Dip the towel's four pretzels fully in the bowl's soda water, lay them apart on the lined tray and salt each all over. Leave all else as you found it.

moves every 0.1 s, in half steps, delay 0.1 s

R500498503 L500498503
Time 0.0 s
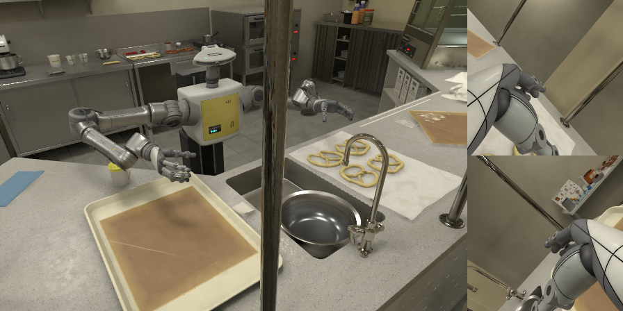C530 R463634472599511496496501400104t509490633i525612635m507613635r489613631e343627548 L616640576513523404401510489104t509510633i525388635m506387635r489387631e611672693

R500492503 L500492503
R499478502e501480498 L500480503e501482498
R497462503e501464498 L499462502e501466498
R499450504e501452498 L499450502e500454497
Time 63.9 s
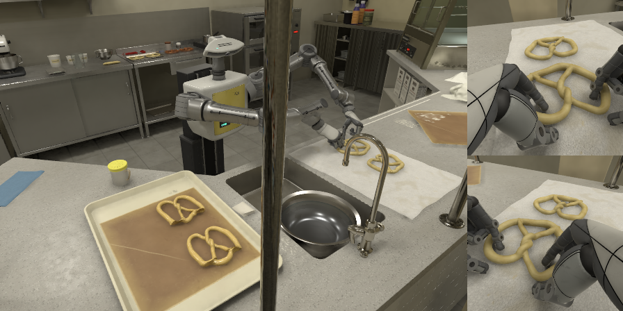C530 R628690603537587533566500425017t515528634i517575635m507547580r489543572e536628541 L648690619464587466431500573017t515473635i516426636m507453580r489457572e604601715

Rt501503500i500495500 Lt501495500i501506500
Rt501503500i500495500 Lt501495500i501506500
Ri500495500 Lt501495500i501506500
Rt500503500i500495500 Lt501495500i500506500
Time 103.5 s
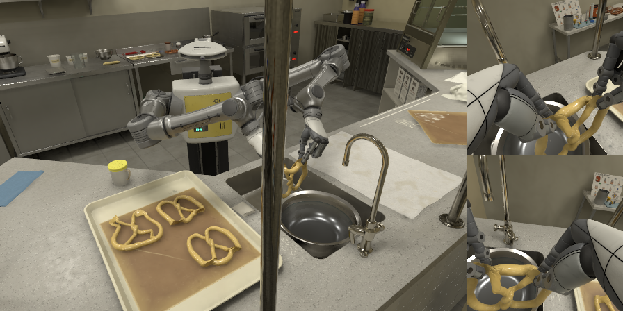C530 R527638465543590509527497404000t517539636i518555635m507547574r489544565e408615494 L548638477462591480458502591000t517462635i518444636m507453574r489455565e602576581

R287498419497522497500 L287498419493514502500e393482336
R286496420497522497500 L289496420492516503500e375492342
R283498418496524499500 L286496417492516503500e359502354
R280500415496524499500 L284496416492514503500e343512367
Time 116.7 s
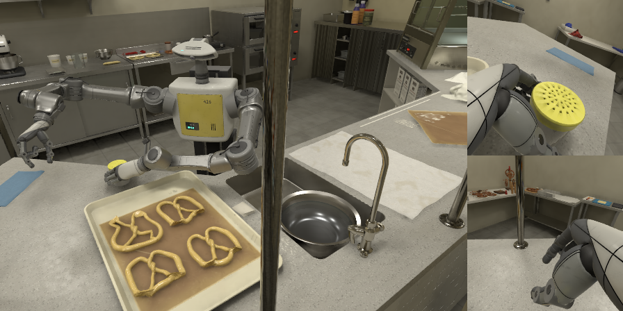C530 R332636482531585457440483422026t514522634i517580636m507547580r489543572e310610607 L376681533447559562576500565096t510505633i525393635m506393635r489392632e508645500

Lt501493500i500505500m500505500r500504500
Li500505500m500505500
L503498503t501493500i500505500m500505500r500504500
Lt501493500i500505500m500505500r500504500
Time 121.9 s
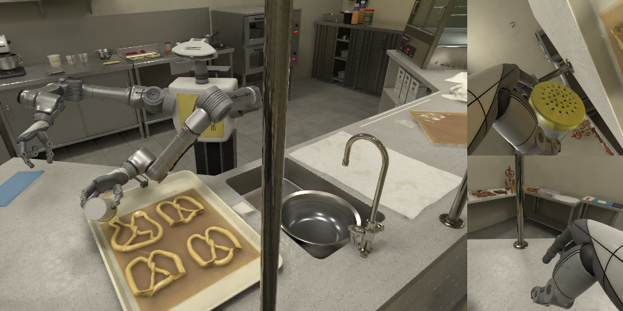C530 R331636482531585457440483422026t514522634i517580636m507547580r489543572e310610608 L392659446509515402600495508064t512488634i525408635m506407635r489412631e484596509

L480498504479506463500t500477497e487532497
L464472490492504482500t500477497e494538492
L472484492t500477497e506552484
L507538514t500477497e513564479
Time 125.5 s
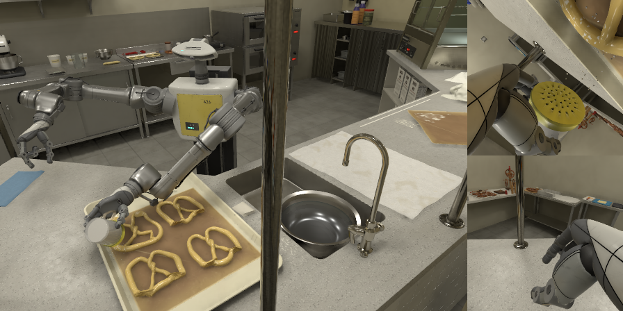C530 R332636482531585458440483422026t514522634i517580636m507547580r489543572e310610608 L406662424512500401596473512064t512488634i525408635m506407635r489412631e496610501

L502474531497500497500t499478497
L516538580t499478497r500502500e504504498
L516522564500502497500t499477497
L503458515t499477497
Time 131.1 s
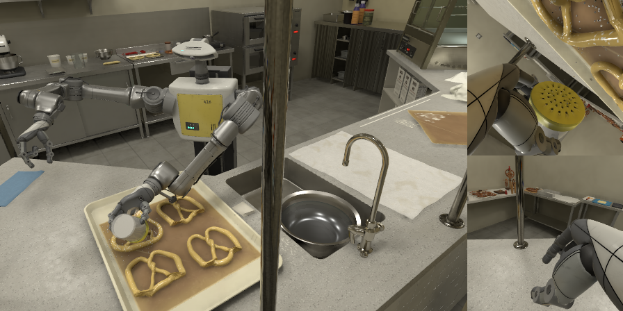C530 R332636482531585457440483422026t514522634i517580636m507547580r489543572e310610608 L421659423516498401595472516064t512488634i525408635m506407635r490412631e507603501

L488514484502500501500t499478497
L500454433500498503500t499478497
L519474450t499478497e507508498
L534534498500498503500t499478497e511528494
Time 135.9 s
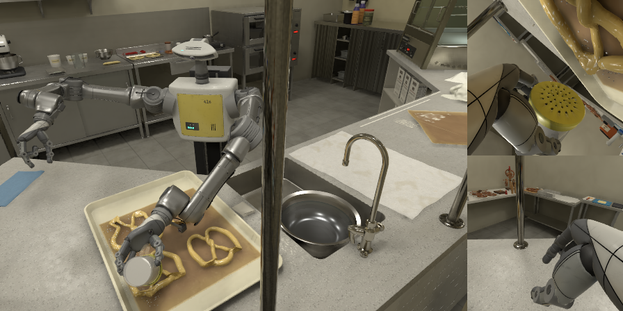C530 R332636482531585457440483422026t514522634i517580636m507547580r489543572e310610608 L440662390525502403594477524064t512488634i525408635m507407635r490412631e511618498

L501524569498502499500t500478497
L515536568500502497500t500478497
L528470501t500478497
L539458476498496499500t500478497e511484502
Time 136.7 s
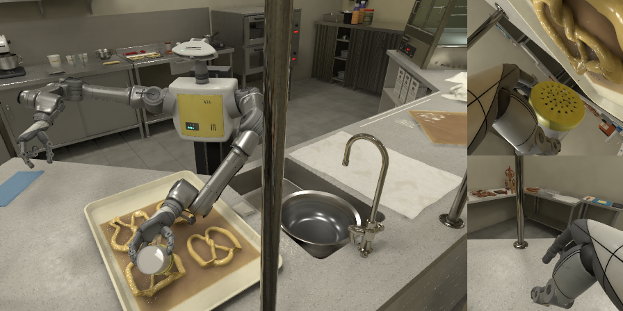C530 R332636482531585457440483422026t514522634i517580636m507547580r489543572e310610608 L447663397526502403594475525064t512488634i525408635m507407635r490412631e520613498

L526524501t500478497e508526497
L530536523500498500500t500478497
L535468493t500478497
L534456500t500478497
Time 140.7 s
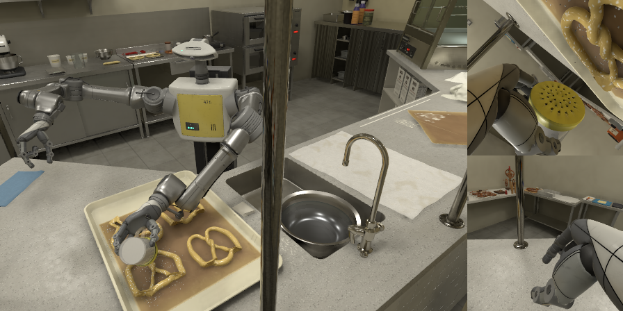C530 R332636482531585457440483422026t514522634i517580636m507547580r489543572e310610608 L434661403522501402594474521064t512488634i525408635m507407635r490412631e513612498

Lt501478497 B500500502
Lt501478497 B500500513
Lt501478497 B500500531
Lt501478497 B500500549
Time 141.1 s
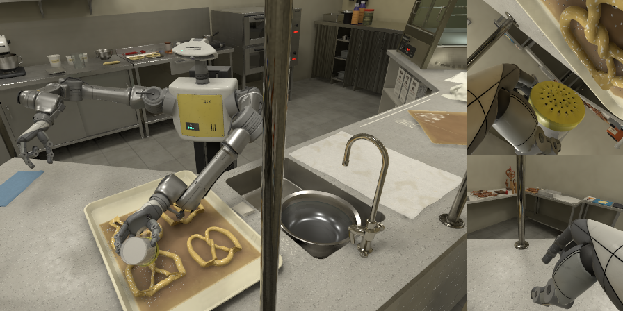C530 R333636480532585458441483421026t514522634i517580636m507547580r489543572e310610606 L437661403523501403594474522064t512488634i525408635m507407635r490412631e515612499

Lt501478497 B500501559
Lt501478497 B500501559
Lt501478497 B499501551
Lt501478497 B499500536
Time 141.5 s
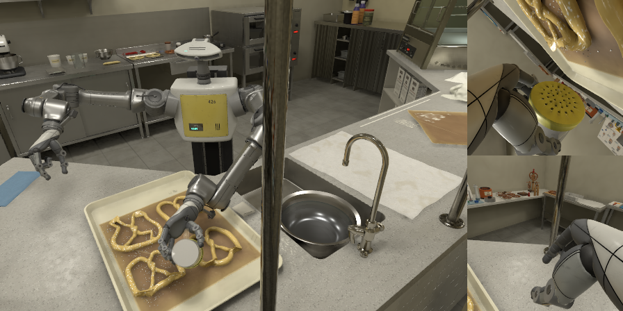C530 R358636461538585463454483413026t514522634i517580636m507547580r489543572e315610582 L473661400538501407590474536064t512488634i525408635m507407635r490412631e534612508

Lt501478497 B500500518
Lt501478497
Lt501478497
Lt501478497
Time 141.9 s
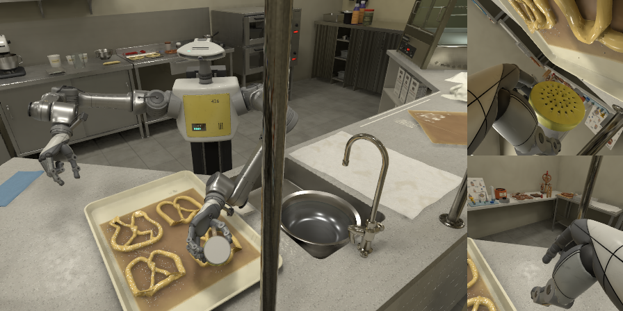C530 R368636455540585466460483410026t514522634i517580636m507547580r489543572e318610573 L487661402544501410587474542064t512488634i525408635m507407635r490412631e542612513

Lt501478497
Lt501478497
Lt501478497
Lt501478497
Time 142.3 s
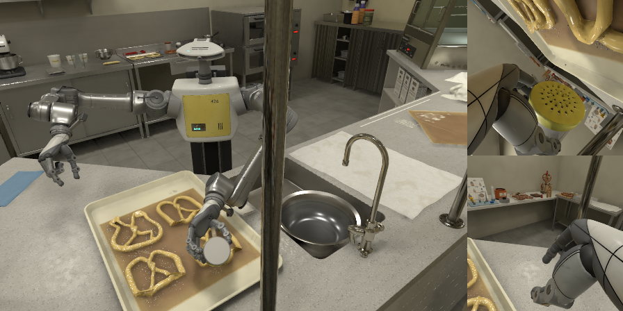C530 R369636455540585466460483410026t514522634i517580636m507547580r489543572e319610572 L487661402544501410587474542064t512488634i525408635m507407635r490412631e542612513

Lt501478497
L503496503t501478497
Lt501478497
L502496504t501478497
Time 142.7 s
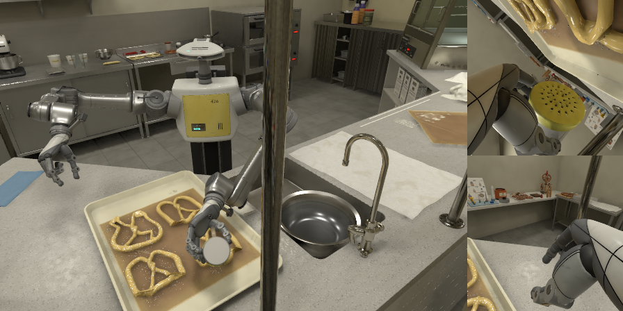C530 R368636455540585466460483410026t514522634i517580636m507547580r489543572e319610572 L487661402544501410587474542064t512488634i525408635m507407635r490412631e542612513

L492482493500504500500t501478497
L480462477498510499500t501478497
L469484497498514499500t501478497
L461542545498514499500t501478497
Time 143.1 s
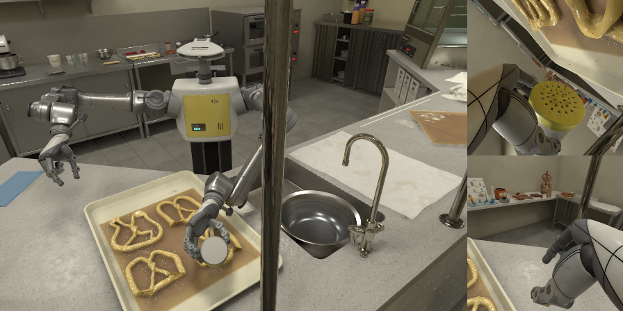C530 R369636455540585466460483410026t514522634i517580636m507547580r489543572e319610572 L485658399541500409588474539064t512488634i525408635m507407635r490412631e541611513

L459538544498514499500t501478497e495524496
L461468493498512499500t501478497e474498496
L464456493498510499500t501478497i498514499e474490496
L467522551t501478497e494510498
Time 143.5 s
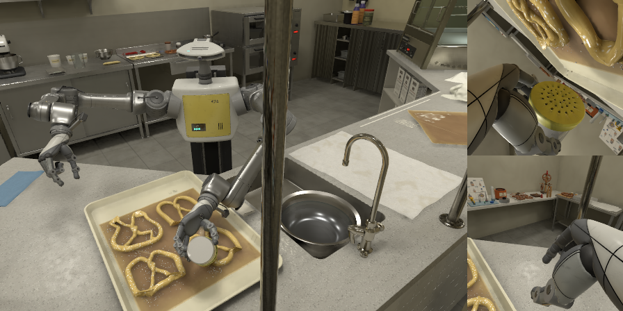C530 R369636455540585466460483410026t514522634i517580636m507547580r489543572e319610572 L475658401532499405591473531064t512488634i525408635m507407635r490412631e539612512

L470534562500504500500t501478497e496506499
L470468511498504499500t501478497
L470456504t501478497
L473524559498504499500t501478497
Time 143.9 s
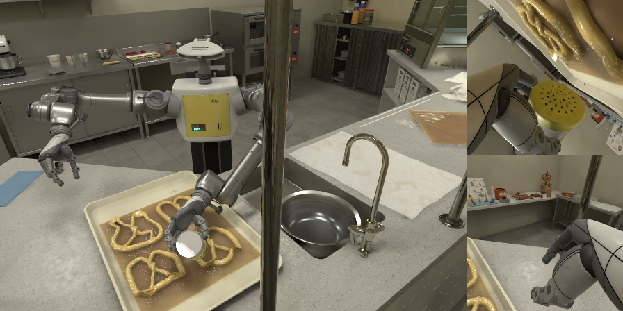C530 R369636455540585466460483410026t514522634i517580636m507547580r489543572e318610572 L469660408529499404592473528064t512488634i525408635m507407635r490412631e538611512

L475534566t501478497e496506499
L476468516498504499500t501478497e480478501
L477456512t501478497
L483524565500502497500t501478497
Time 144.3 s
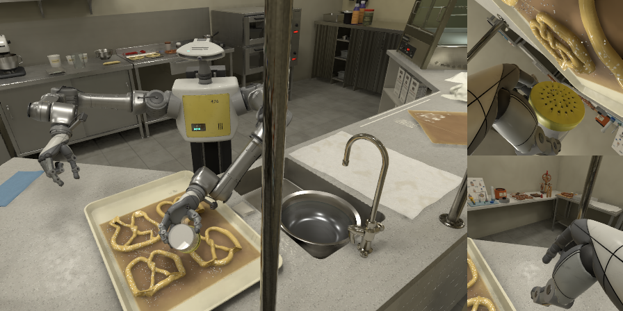C530 R369636455540585466460483410026t514522634i517580636m507547580r489543572e319610572 L462658414526498403593472526064t512488634i525408635m507407635r489412631e536607513

L488536572500504497500t501478497
L487468521t501478497e490480502
L490456515498502499500t501478497e489470504
L499524568500502497500t501478497e503500500
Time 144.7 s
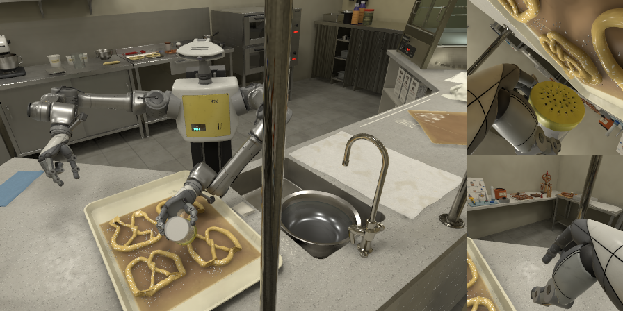C530 R369636455540585466460483410026t514522634i517580636m507547580r489543572e319610572 L459657422524497403593471524064t512488634i525408635m507407635r489412631e536604513

L511536573498502496500t501478497e513506501
L517468517t501478497e510478506
L529458504t501478497e519474509
L543524548498498499500t501478497e530512502
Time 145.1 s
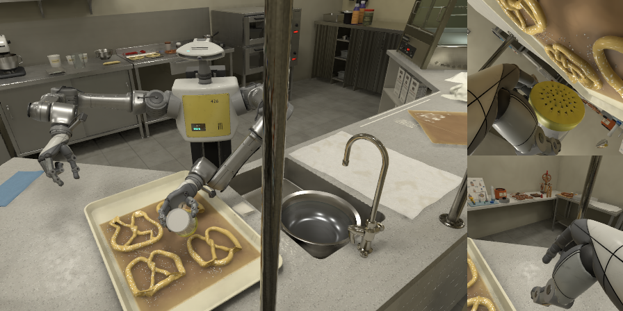C530 R369636455540585466460483410026t514522634i517580636m507547580r489543572e318610572 L460660432523496403592469523064t512488634i525408635m507407635r489412631e538603514

L547534546t501478497e533516502
L540470490498498499500t501478497e523480510
L533458468498496499500t501478497e516478509
L530524502500496500500t501478497e513524498
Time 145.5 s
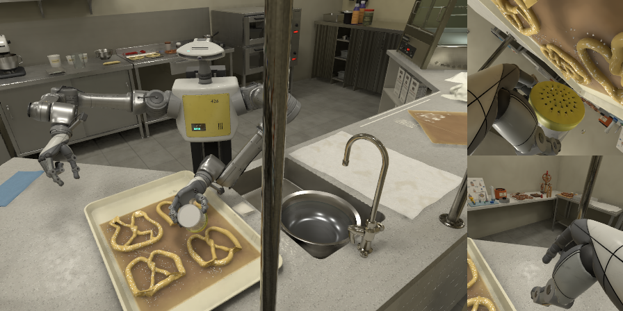C530 R369636455540585466460483410026t514522634i517580636m507547580r489543572e318610572 L468660435524495403592468524064t512488634i525408635m507407635r489412631e545601515

L525534495502496501500t501478497e512532495
L520472443500496503500t501478497e500500500
L522458437t501478497e502494501
L529524494500498503500t501478497e513524498
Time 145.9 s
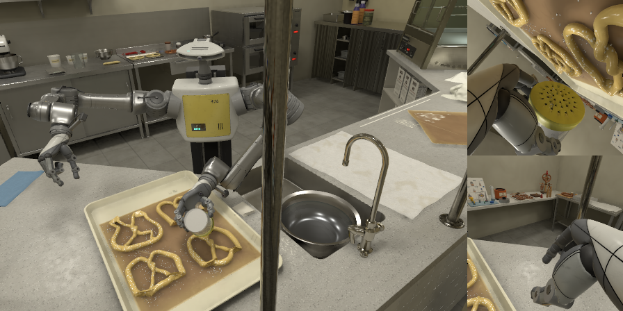C530 R369636455540585466460483410026t514522634i517580636m507547580r489543572e319610572 L473658427527496404591469527064t512488634i525408635m507407635r489412631e547601516

L534534500502498501500t501478497
L532468451499496502500t501478497
L535456451499496502500t501478497
L542522513t501478497e526516504
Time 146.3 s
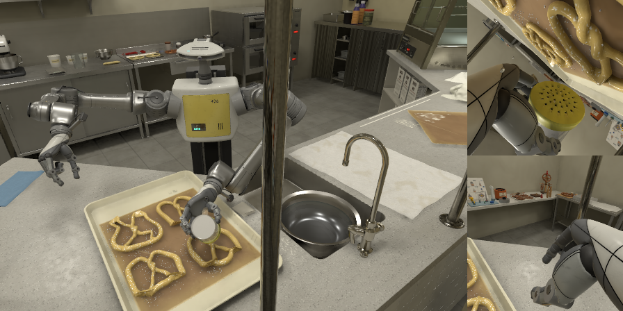C530 R369636455540585466460483410026t514522634i517580636m507547580r489543572e318610572 L479660423528496404591470528064t512488634i525408635m507407635r489412631e550604516

L532534518500498500500t501478497
L508468454499498502500t501478497
L488458437500498503500t501478497
L483524486t501478497e476530487
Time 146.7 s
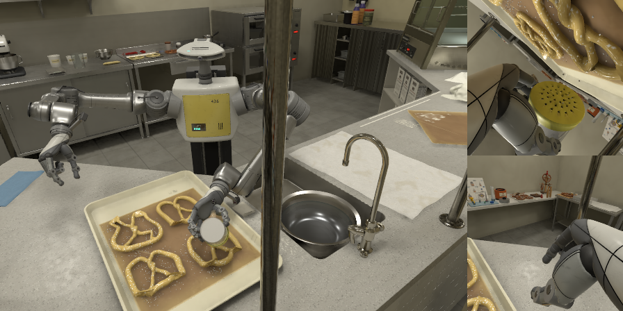C530 R369636455540585466460483410026t514522634i517580636m507547580r489543572e318610572 L484660419530496405591470530064t512488634i525408635m507407635r490412631e552605516

L489534491500500503500t501478497e481536489
L499468441500498503500t501478497e469514489
L510456437t501478497e477506493
L522520493500498503500t501478497e501526496
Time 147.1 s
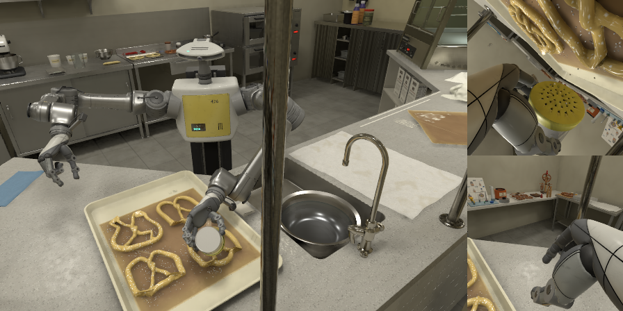C530 R369636455540585466460483410026t514522634i517580636m507547580r489543572e319610572 L482658407532498405591472531064t512488634i525408635m507407635r489412631e546608514

L522560530t501478497i499513499e515540497
L516534522t501478497e510530498
Lt501478497
Lt501478497
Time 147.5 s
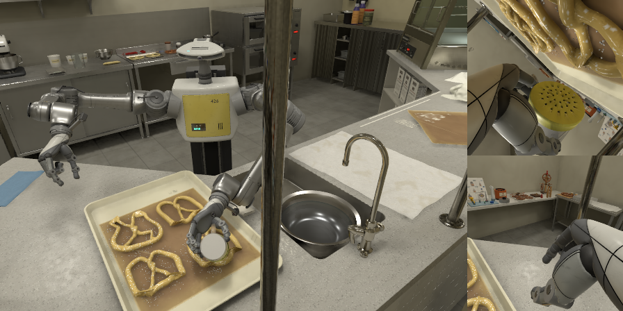C530 R369636455540585466460483410026t514522634i517580636m507547580r489543572e318610572 L485666410532498405591472531064t512488634i525408635m507407635r489412631e549613514

Lt501478497
L502496504t501478497
Lt501478497
L507486495500498500500t501478497
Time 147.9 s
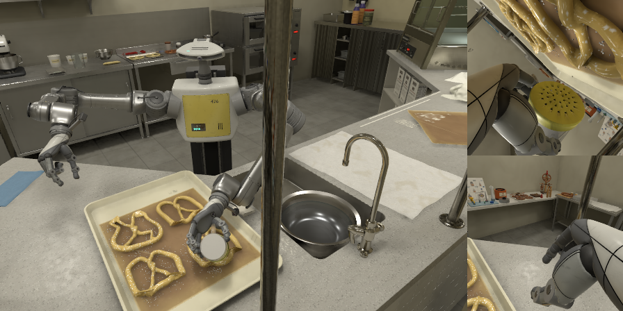C530 R368636455540585466460483410026t514522634i517580636m507547580r489543572e318610572 L485666410532498405591472531064t512488634i525408635m507407635r489412631e549613514

L519450469t501478497
L533430459t501478497
L539482510498498499500t501478497e525490508
L538540562t501478497e536504510
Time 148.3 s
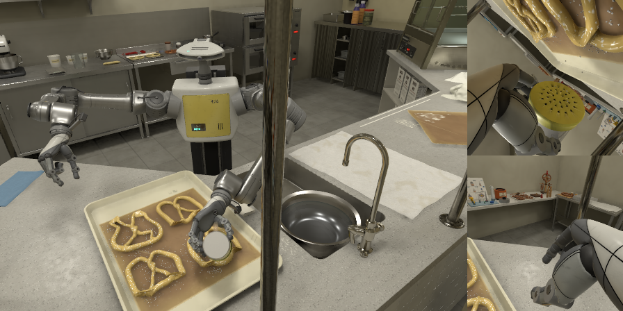C530 R368636455540585466460483410026t514522634i517580636m507547580r489543572e318610572 L489658405533498406591472532064t512488634i525408635m507407635r489412631e550610515

L530510545500500497500t501478497e526492509
L520454507t501478497e511470509
L508484536497500497500t501478497e515486507
L507542577t501478497e522510506
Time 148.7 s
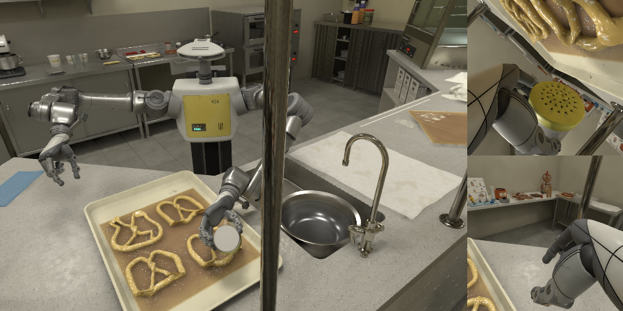C530 R369636455540585466460483410026t514522634i517580636m507547580r489543572e319610572 L495658411533498406590471532064t512488634i525408635m507407635r490412631e556606517

L519510543500500497500t501478497
L529452494t501478497
L530486523498500499500t501478497
L521542574500500497500t501478497e529514509
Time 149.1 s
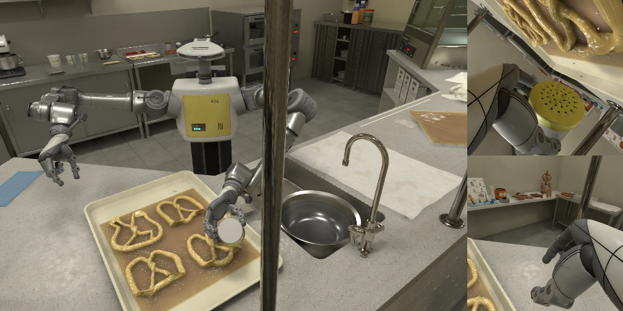C530 R369636455540585466460483410026t514522634i517580636m507547580r489543572e318610572 L498658418533496406590470532064t512488634i525408635m507407635r490412631e561603520

L506508551t501478497e510492506
L492452512497502497500t501478497e495466506
L484486537t501478497e496486502
L483542575498502499500t501478497e501520496
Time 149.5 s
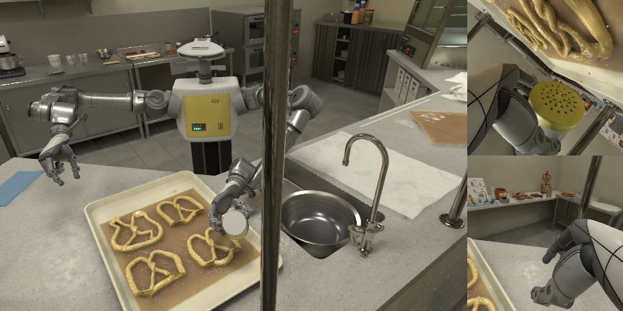C530 R369636455540585466460483410026t514522634i517580636m507547580r489543572e318610572 L499658426532495405589468532064t512488634i525408635m507407635r490412631e564601522

L476510546498502499500t501478497e491504495
L469454502498504499500t501478497e479474497
L468486525498504499500t501478497e480492493
L471540564t501478497e485524487
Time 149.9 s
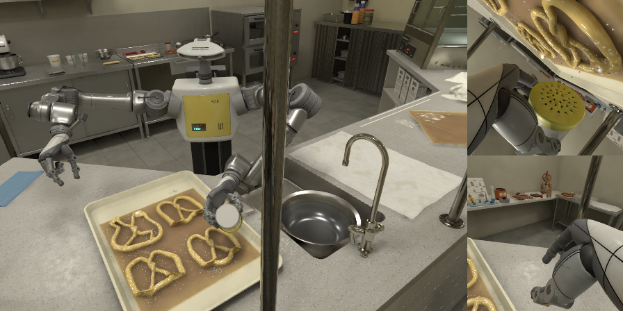C530 R369636455540585466460483410026t514522634i517580636m507547580r489543572e319610572 L493657433530494405590467530064t512488634i525408635m507407635r490412631e562599521

L469508536500504500500t501478497e481506491
L461454496t501478497
L465486520498504499500t501478497
L469540558t501478497
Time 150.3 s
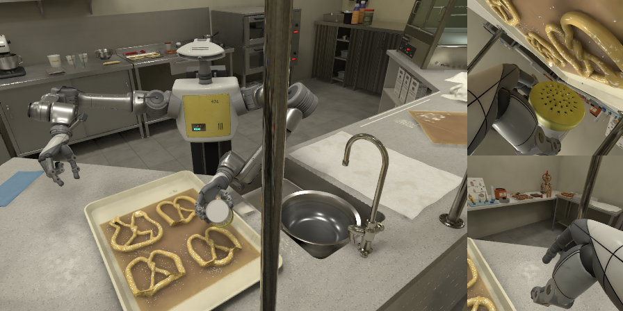C530 R369636455540585466460483410026t514522634i517580636m507547580r489543572e319610572 L487658438528494404590467528064t512488634i525408635m507407635r490412631e559598521

L464508527500504500500t501478497e474508488
L455454482t501478497e463472494
L461486511500502500500t501478497e468494491
L470542559500504500500t501478497e476530485
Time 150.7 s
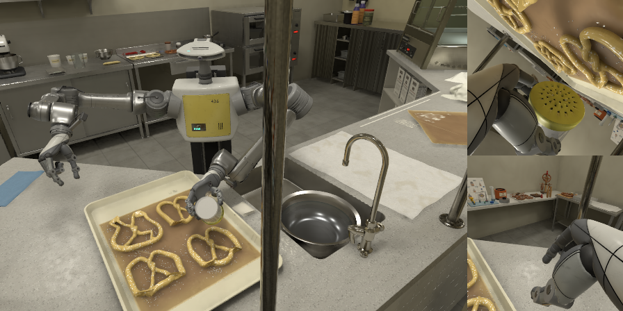C530 R369636455540585466460483410026t514522634i517580636m507547580r489543572e319610572 L477657442525494403591467526064t512488634i525408635m507407635r490412631e553598518

L472508539498504499500t501478497e478508492
L470454504498504499500t501478497e477472502
L478486531t501478497e481492497
L485538572498504499500t501478497e484530488
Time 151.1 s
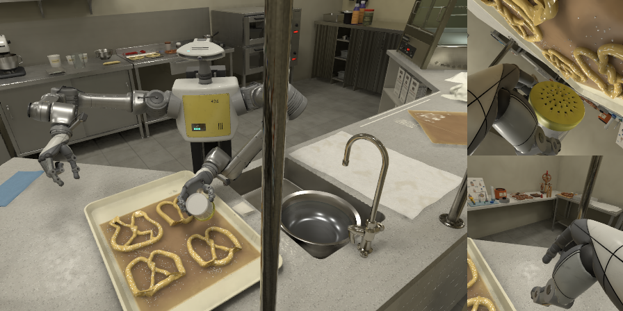C530 R369636455540585466460483410026t514522634i517580636m507547580r489543572e319610572 L471658448523494403591466524064t512488634i525408635m507407635r490412631e550598517

L479508548t501478497e482510493
L471454506498504499500t501478497e480470504
L477488533t501478497e479494497
L487542573498502499500t501478497e478534486
